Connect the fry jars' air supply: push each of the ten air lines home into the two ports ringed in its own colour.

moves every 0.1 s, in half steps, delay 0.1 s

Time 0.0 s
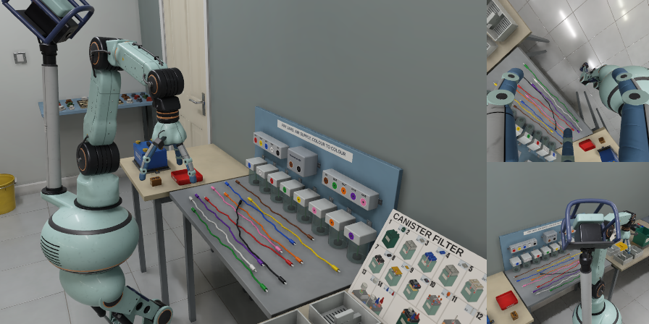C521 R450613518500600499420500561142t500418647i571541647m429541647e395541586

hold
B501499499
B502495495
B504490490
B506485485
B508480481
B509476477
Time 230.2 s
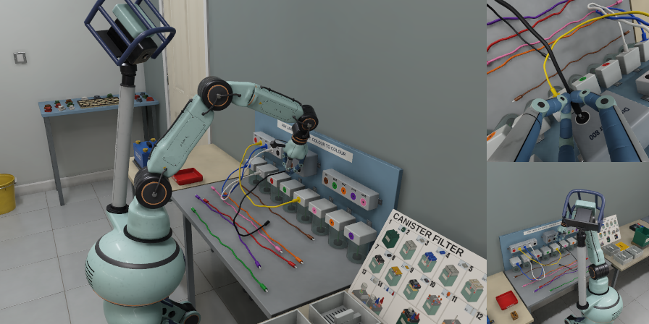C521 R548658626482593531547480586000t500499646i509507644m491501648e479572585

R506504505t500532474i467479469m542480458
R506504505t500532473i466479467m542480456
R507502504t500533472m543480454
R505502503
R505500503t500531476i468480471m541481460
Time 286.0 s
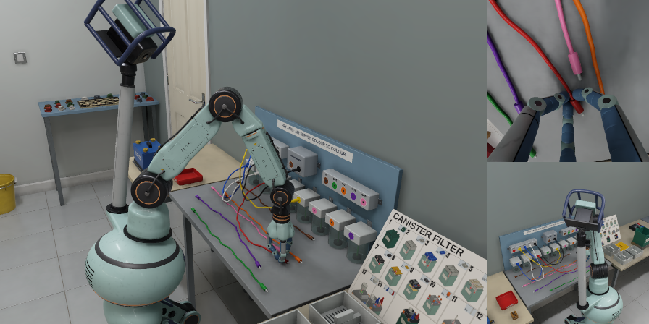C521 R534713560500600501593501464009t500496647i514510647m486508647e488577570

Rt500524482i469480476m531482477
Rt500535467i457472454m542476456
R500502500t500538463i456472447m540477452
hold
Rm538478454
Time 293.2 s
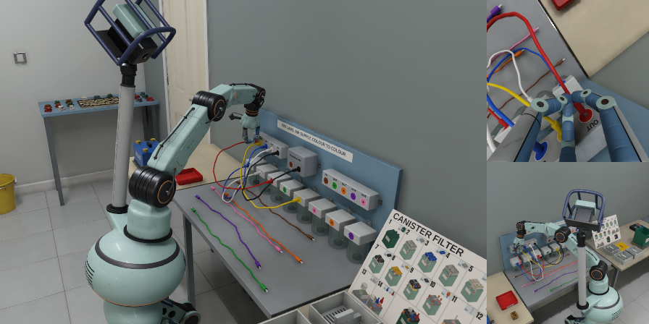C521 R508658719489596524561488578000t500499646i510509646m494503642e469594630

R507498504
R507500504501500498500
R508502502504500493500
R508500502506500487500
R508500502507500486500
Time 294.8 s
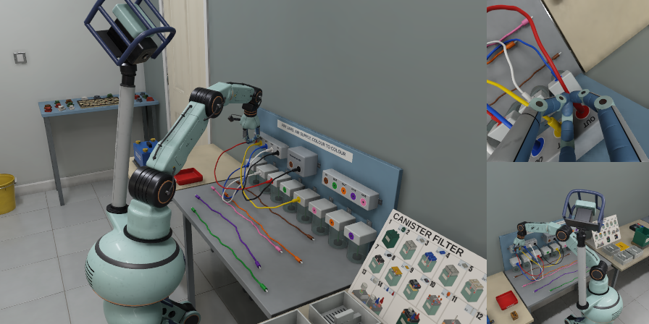C521 R510658720497596528559479578000t500497646i508506645m494502642e467590628

R507498504503504499500
R511498505501504498500
R514500507501502498500
R518500509
R522500509
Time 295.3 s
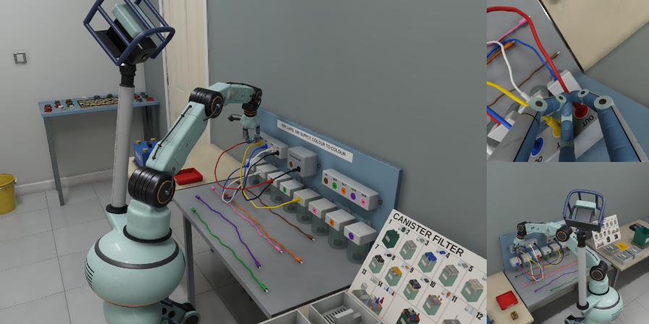C521 R510658720498596529560478577000t500496647i508505645m494501642e468590628

R524500510
R526502511
R528502512
R526504511
R504504502500500500500
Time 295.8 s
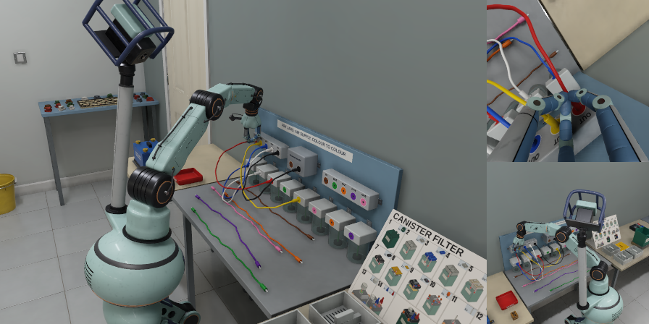C521 R511658721499596529561478576000t500493647i508503645m494498642e468592629

R504504500
hold
hold
hold
hold
R501502498501500498500t500540464i461479453m535483459
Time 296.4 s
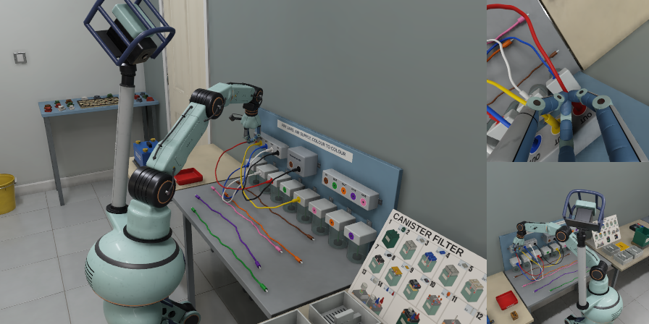C521 R511658721498596529560478577000t500494647i508503645m495499642e468591628

R494502495t500523482i474487475m522491480
R487500491t500494496i500502496m496506499
R481498488t500478500i515510501m482513504
R476492486t500475502i518510503m480514506
R474484485i520506503m485510505
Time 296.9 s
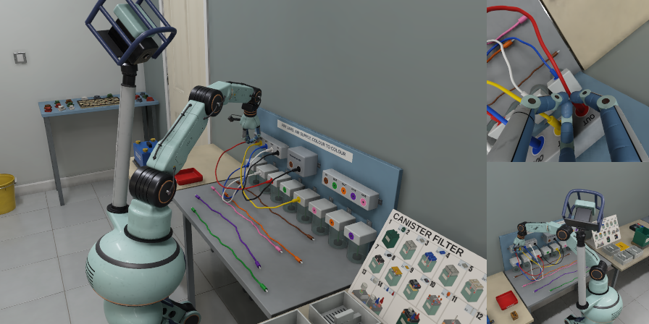C521 R509658719499596529560477577019t500481645i513512644m485508644e466586625

R477472479t500495501i509503502m494504502
R483464471499502502500i501500500
R492460445497510501500i498499500
R499462417496518500500t500501500
R512476401496522500500i498499500
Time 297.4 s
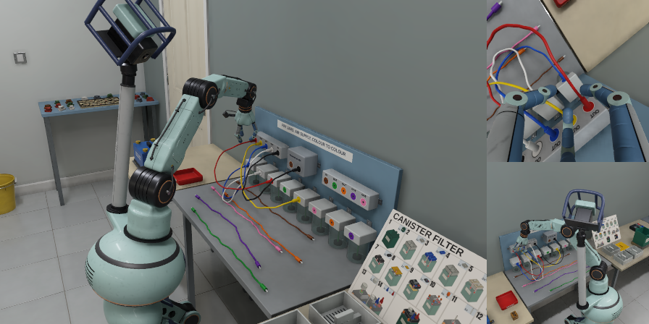C521 R505649709501596529564478573041t500471647i526515647m475514647e461574614

R525492396495526502500
R531502394493528501500
R531504397493526501500
R530504396495526502500
R530504396494526504500
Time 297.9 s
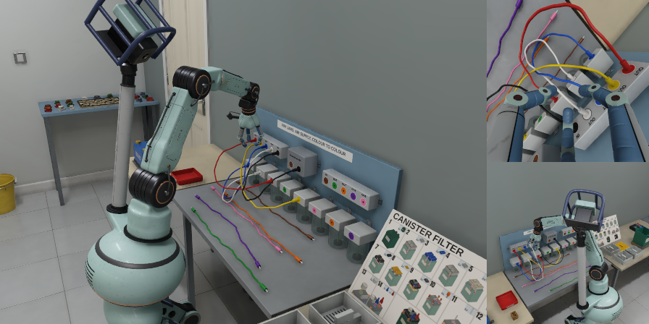C521 R512648680506597524580481557040t500472647i524514647m475514647e457564596

R532504395492526503500
R533504394493528501500
R531504394493528501500
R531504394494526504500
R532506395494526504500
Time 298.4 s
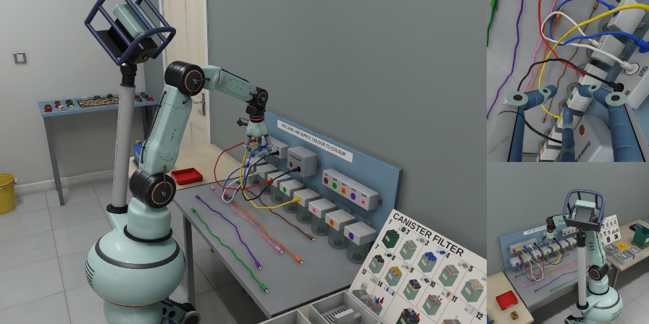C521 R521649651509598517592485535040t500472647i524514647m475514647e453559585

R533508398494528504500
R532510395494528504500
R531512397495526502500
R531516397495526502500
R531518397494526504500
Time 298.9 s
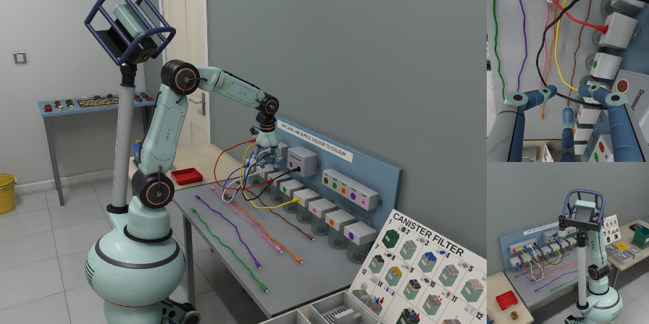C521 R530652622510599511599489511040t500472647i524514647m475514647e451558580

R533524398494528504500
R531532402496528504500
R529546407496526504500
R526560417496526504500
R525572423496526504500
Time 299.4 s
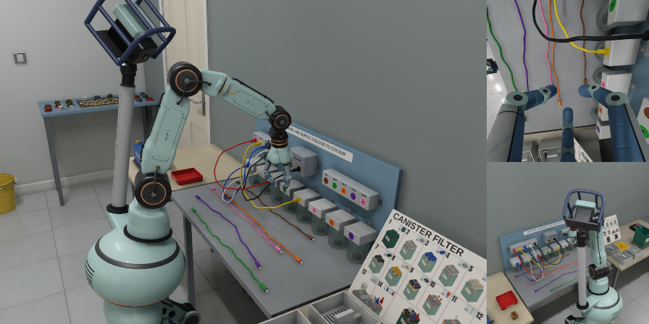C521 R539661594507600505599494486040t500472647i524514647m475514647e459560578

R524580425496526504500
R522580428496526503500
R522580428496528503500
R522580428496526504500
R523582431497526505500
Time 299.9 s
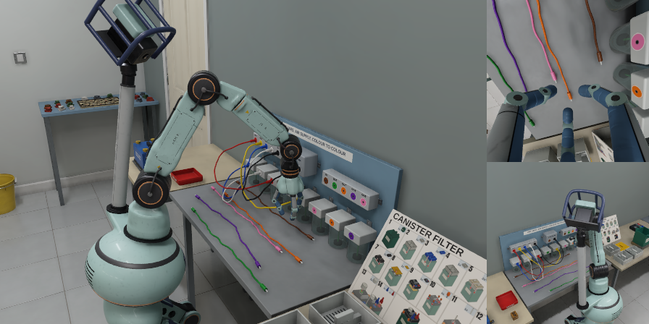C521 R545683574504600501592497461040t500472647i524514647m475514647e476568574

R518586442498524504500
R513584457499518502500
R507570477497510501500
R502550492498504499500
R500524500
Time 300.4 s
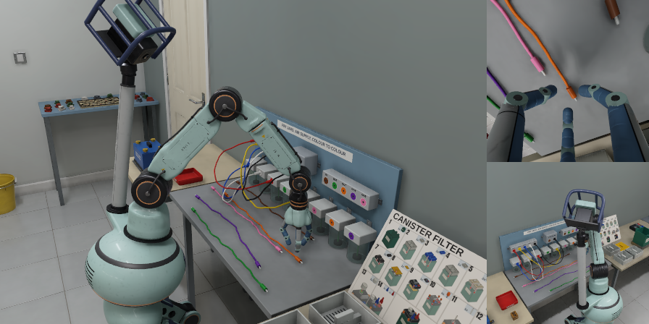C521 R549704562500600500585500447040t500472647i524514647m475514647e490579570

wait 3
R500500500
hold
hold
R498502499t500506500i495497500m505497500
R496506498
R495510497t500505499i494497498m506496498
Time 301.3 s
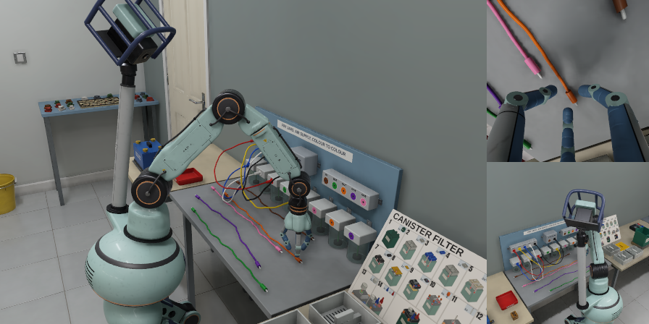C521 R549706562501600500585499447035t500475647i522513647m478513647e490579570

R496510498t500517493i479488489m521488489
R496510498501500503500t500501500i499500500m501500500
R496510498t500496502i505503503
R498510499
R498512499
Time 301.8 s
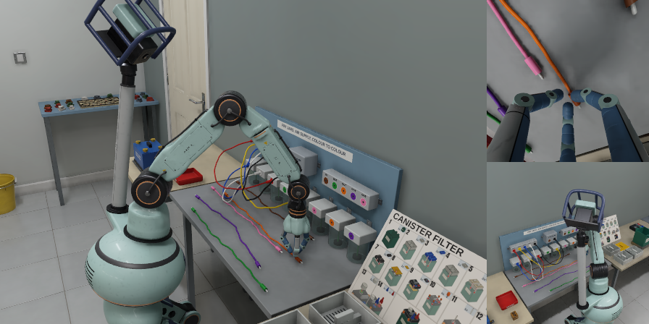C521 R547709561500600500585500447023t500480646i516510646m484510646e492581570

R500512500t500499500
R500510500m499500500
R500510500
R500512500
R500512500
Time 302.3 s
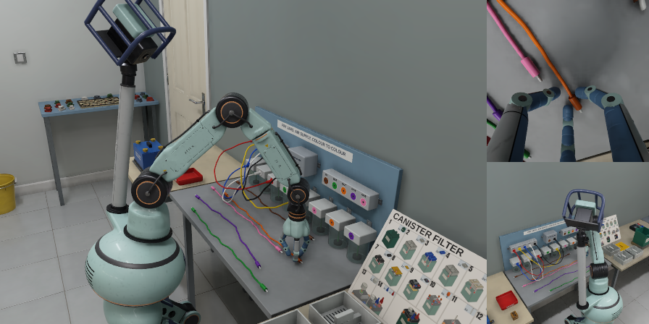C521 R547712561500600500585500447028t500478647i519511647m481511647e493582570

R500512500
R500500500
hold
R500500500
hold
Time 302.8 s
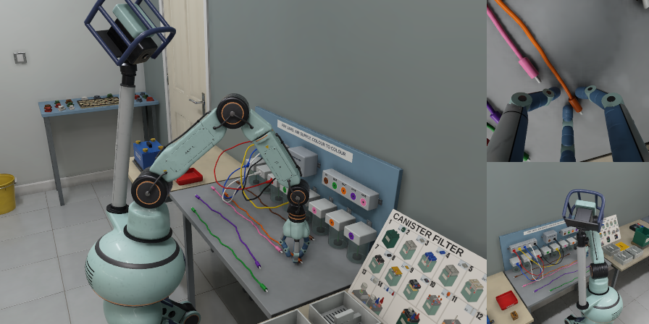C521 R547713561500600500585500447028t500478647i519511647m481511646e493582570

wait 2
R499502502500498500500t500505500i496497500m504498500
hold
Rt500505500i496497500m504498500
Rt500505500i496497500m504498500
Rt500505500i496497500m504498500
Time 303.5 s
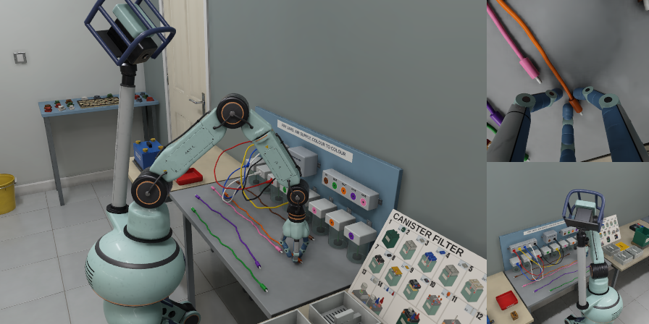C521 R547713562500600500585500448019t500483647i515509647m484509646e493582570

R500502500t500505500i496498500m504498500
Rt500505500i499500500m505497500
Rt500505500m501500500
Rt500505500i500501499
Rt500505500m499501499
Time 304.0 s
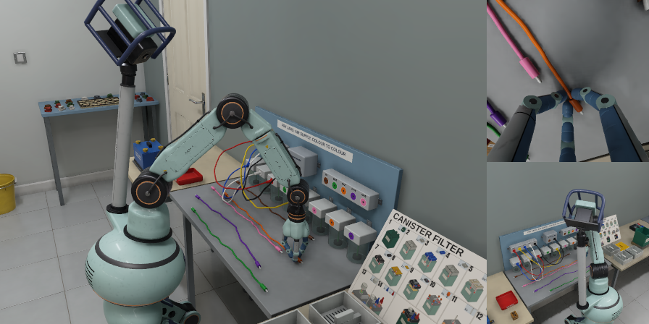C521 R547713561500600500585500448010t500491647i514507647m487507647e493582570

Rt500505500
R500502500501500498500t500506500
Rt500503500m501500500
R501504498500500500500t500517489i479486487m521488487
Rt500530474i462477466m538478467
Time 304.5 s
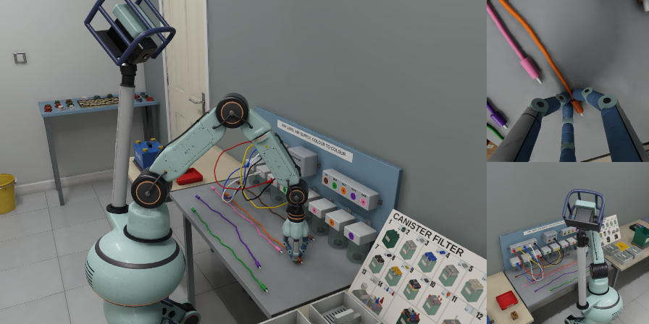C521 R547713562500600500585500448007t500497647i514510647m487507646e493582570

Rt500538462i456472447m542476450
Rt500535466i459473452m538479457
Rt500531473i463476462m533481467
Rt500528477i467478468m529483473
R502498501i466478467m530483472
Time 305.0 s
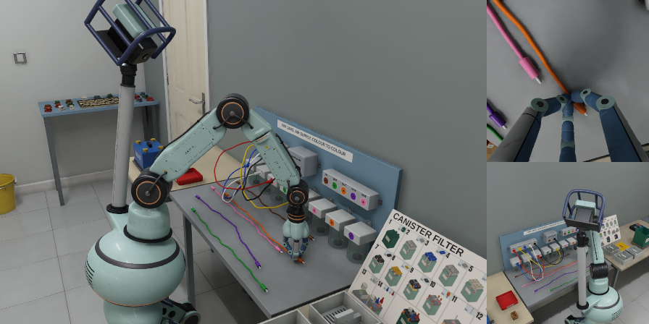C521 R547713561500600500585500448000t500499645i510508645m493504643e493582570

R500488500t500529476i465477466m531483471
R500474500t500530475i464477465m532482470
R500462500t500531473i464477463m532482468
R500456500i463476462m533481467
R500462500t500532472i462476461m534481466
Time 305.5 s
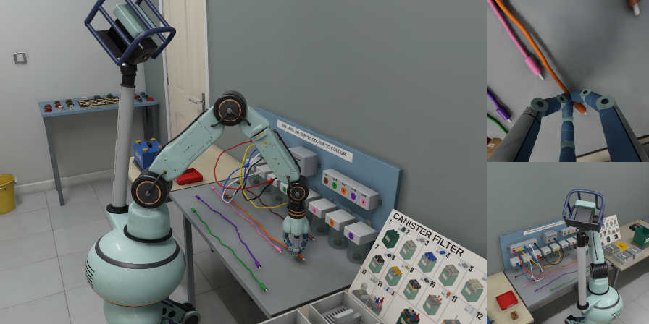C521 R547707562500600500585500448000t500499646i510508645m493503643e489578570

R500472500t500533471i462476460m534481465
R501486498t500533470i461475458m535480463
Rt500534469i461475457m535480462
R500500500t500534468i460475456m536480461
Rt500535468i460474455m536480460
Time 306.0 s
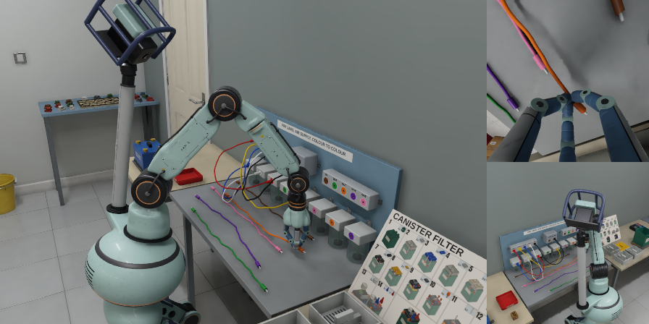C521 R547702561500600500585500448000t500499646i510508645m493503643e487576570

Rt500535467i459474453m537479459
Rt500536466i459474452m537479458
Rt500536465i459474451m538479457
Rt500537464i458473449m538478455
hold
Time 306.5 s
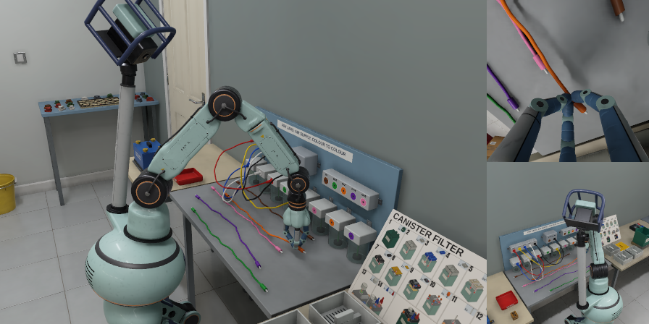C521 R547702561500600500585500448000t500499646i510508645m494503642e487576570

hold
R501478498500498500500
R501454494500494500500
R503430481500484500500
R504414470498476499500
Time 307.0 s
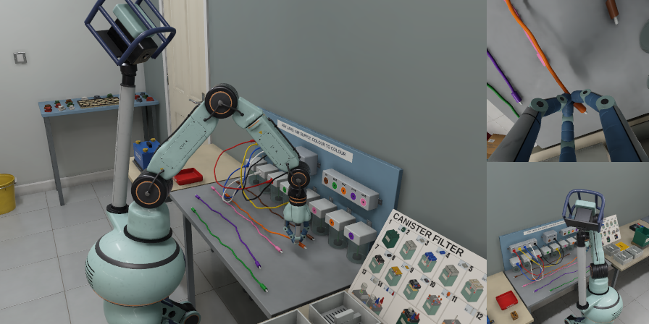C521 R548692559500600500588500453000t500499646i510508645m494503642e482572570

R504406462498472499500
R505402458500470500500
R506404456500470500500
R506406456498470499500
R505404455498468499500
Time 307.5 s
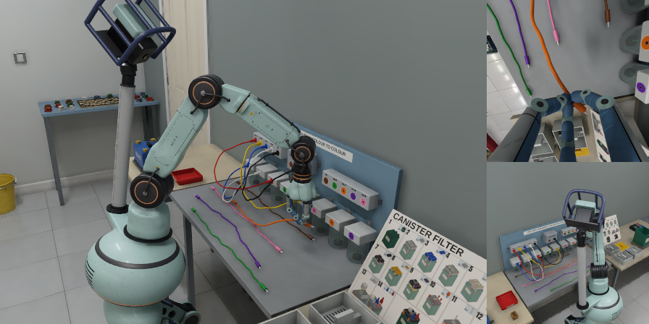C521 R549666548502600499598498479000t500499646i510508645m494503642e472565567

R505404458498468499500
R506404456501470498500
R506406456501470498500
R507402454498470499500
R507406459498470499500
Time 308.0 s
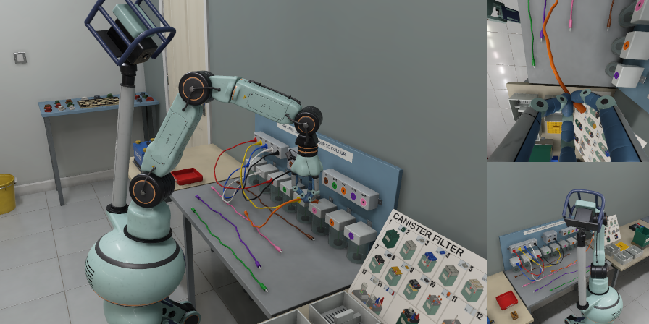C521 R551639536503600500600497508000t500499646i510508645m494503642e467563564

R513412470498470499500
R520428488500470500500
R527482527500470500500
R531540563501470498500
R532564579499470497500
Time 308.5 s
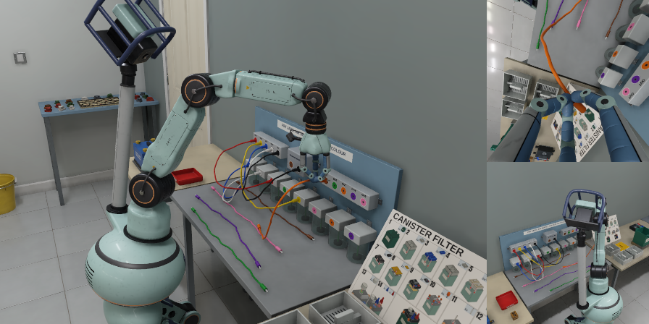C521 R556627536504600500594496534000t500499646i510508645m494503642e470564563

R530568578499470497500
R529570577501470498500
R529568575501470498500
R529566575501470498500
R533566577501470498500
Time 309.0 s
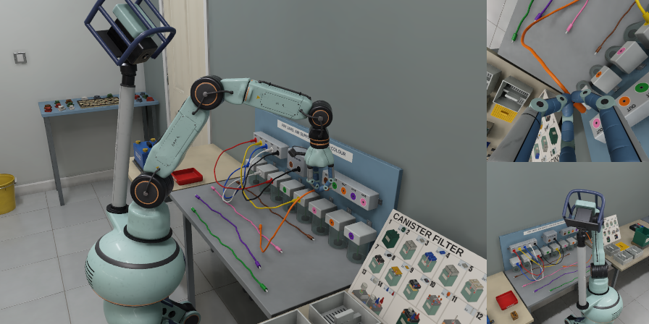C521 R565648560505600501578495562000t500499646i510509645m494503642e477568569

R542554568502474496500
R550544561504476497500t500535466i460474453m537479459
R546524541503486499500t500536466
R538512526
R521504513t500534468i461474456m535480461
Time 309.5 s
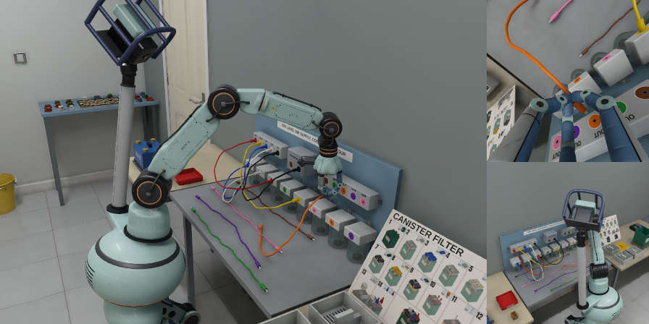C521 R576658574505600503567494574000t500499646i510509645m494503642e488577573

hold
hold
R501498498
hold
hold
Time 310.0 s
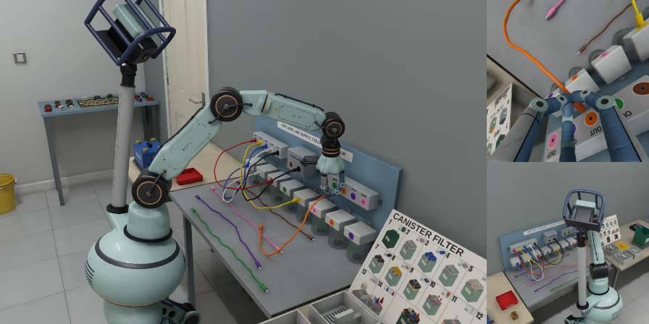C521 R577658575506600504567493574000t500498646i510508645m494503642e488578573

hold
hold
R502500501
R504498502497498501500
R507496504
R507496504500498500500
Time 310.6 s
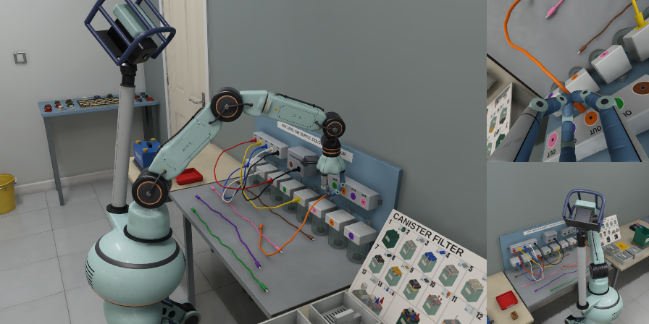C521 R578657575506600503566494575000t500498646i510508645m494503642e489578574

R507498504500498500500m535480462
R508496502498498499500
R510498503
R507502504499498502500
R508506502
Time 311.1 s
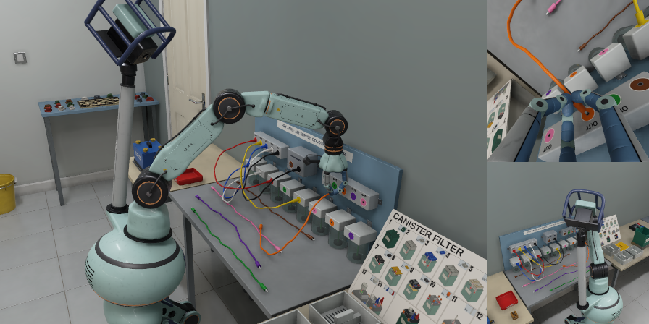C521 R580657576506600502565495576000t500498646i510508645m494503642e491580574

R508506502500500500500
R507502504
R505500503
R505500503
R507500504t500537463i458473449m538479455
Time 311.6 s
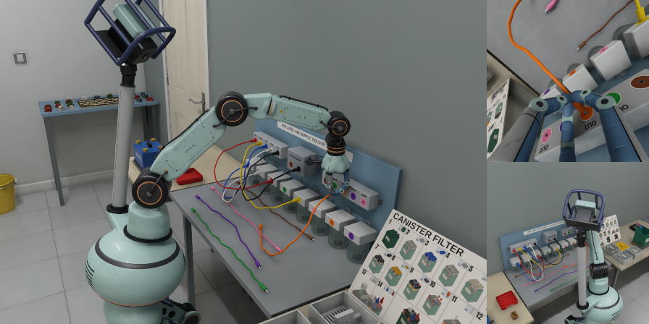C521 R582658576505600502565495576000t500498646i510508645m494503642e492582574

R508500506
R510502507
R513502509
R517500511i460475451m538480456
R515500510
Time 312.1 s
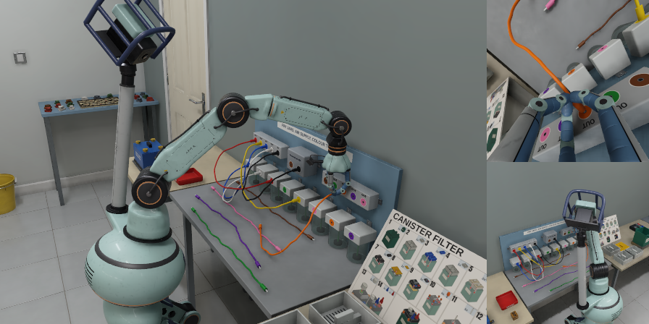C521 R583658577505600502565495576000t500497646i508506645m494502642e494583574

R500502500
Rt500539463
R502502501
hold
hold
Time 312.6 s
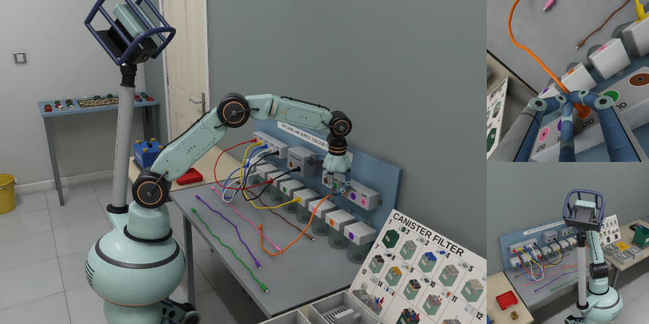C521 R583658577505600502565495576000t500497646i508506645m494502642e493583574

hold
hold
hold
R503500504
R506500505
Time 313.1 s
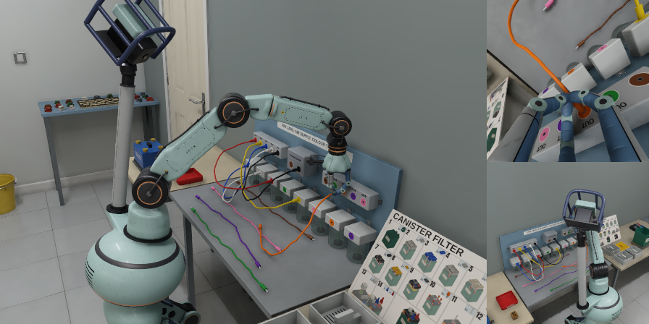C521 R583658577505600502565495576000t500497646i508506645m494502642e493583574

R509500504
R513502506
R515502510
R519502512
R521502513
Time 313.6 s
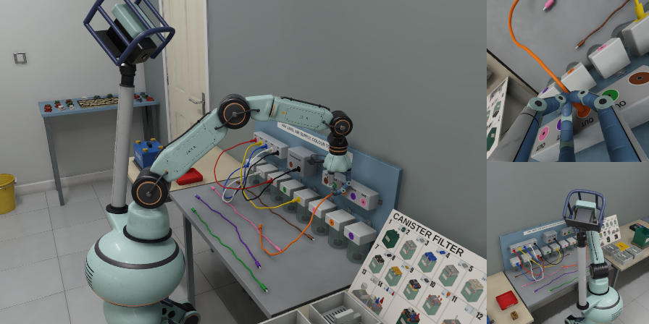C521 R583657578505600502565496576000t500496646i508505645m494500642e495585574

R524502514i460477450
R524502514
R525502513
R527504513
R505504503500500500500
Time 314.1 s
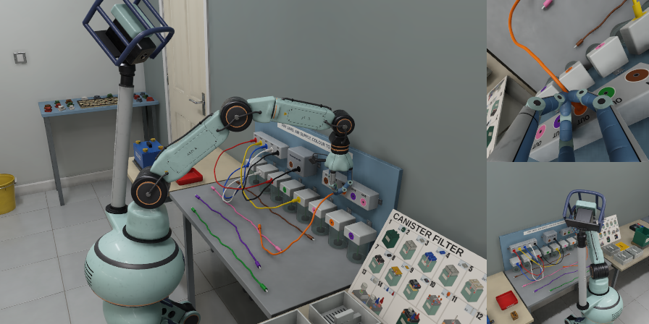C521 R585657579504600502565496576000t500494647i508502645m494498641e497587575

R504504500501500498500m537484457
hold
hold
hold
hold
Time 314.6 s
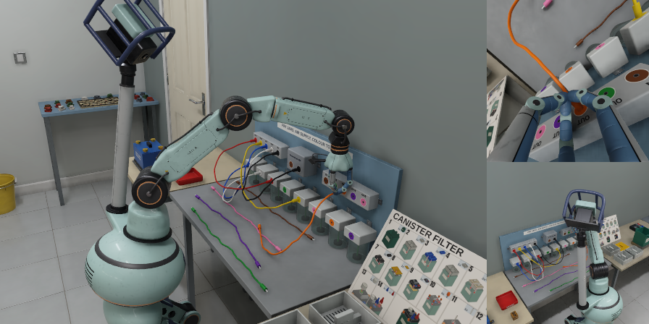C521 R585657579504600502564496576000t500494646i508503645m494499641e496585575

R500502500501500498500t500540464
R493502496t500533472i466482463m530486469
R487502494t500508491i487494488m509498492
R480500490t500483500i511507501m486511504
R475492487500502500500t500476501i516510502m481514505
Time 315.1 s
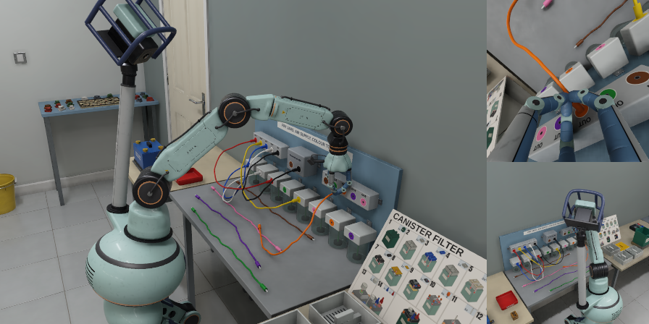C521 R583658578505600502564495576002t500493643i509508644m492502641e493582574

R473484487t500474503i519508503
R477474488500500500500t500488501i510505502m490506503
R473468491500498500500t500498501m497502501
R452462503500488500500t500503500
R430464519499478502500i499500500
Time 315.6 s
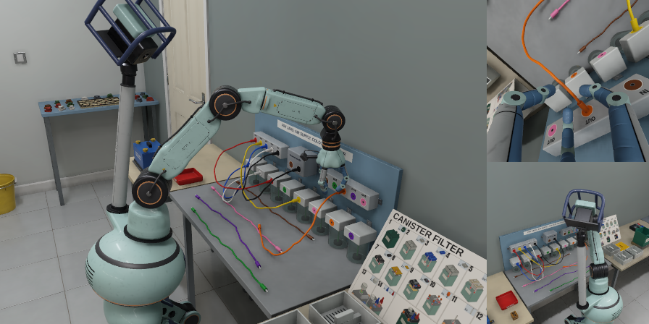C521 R574651575506600503562494578041t500471647i525514647m476514647e484574574

R416480538499472502500
R414502551499468502500
R417512554499466502500
R414514555498464504500
R414514555498464504500
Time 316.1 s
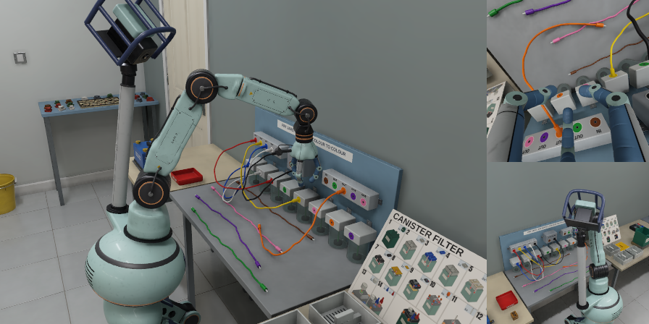C521 R550650588504600503536496593040t500472646i524514647m476514647e465562577

R416514556501464503500
R416514556501466503500
R414516555499466502500
R420526552499466502500
R429542547499466502500
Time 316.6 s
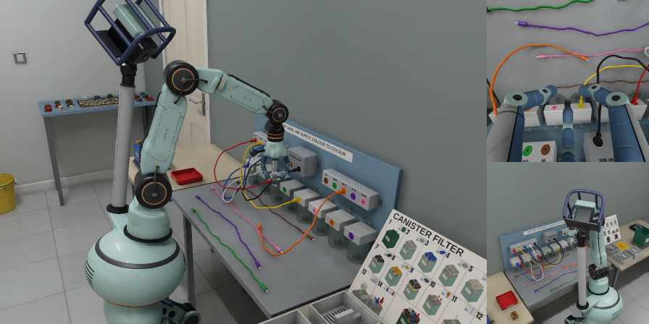C521 R527655603502600502503497600040t500472646i524514647m476514647e450557578

R448566537499466502500
R470586523499466502500
R487598512501466503500
R496602507500464500500
R498600504500466500500
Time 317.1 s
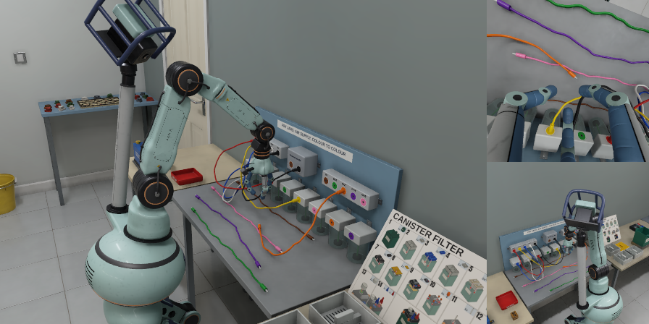C521 R519679609500600502470498595040t500472646i524514647m476514647e457560582

R498600504500468500500
R498596504500474500500
R498588504500484500500
R498566504499492497500
R497546501
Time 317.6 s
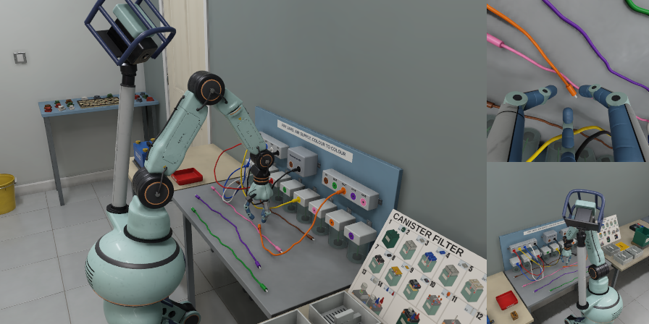C521 R519703610499600501451499587040t500472646i524514647m476514647e473569590

R499522502
R500506500
hold
hold
hold
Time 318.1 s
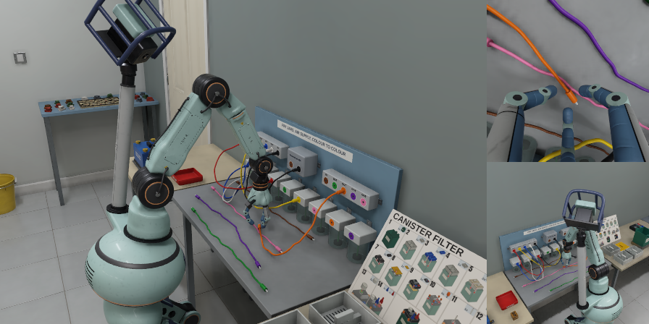C521 R518706610500600501451499587040t500472646i524514647m476514647e474570590

hold
R510508507499500502500
R518518513499498502500
R516524513
R512524508
